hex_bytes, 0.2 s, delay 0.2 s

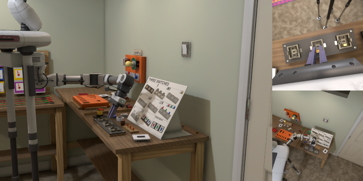R -140 431 1622, -41 90 -15, -40 -3 92, 11. Base. Camera 1348, 0 17 99, 100 -1 0

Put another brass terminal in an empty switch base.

7A27F78A881680B80CECB800800800
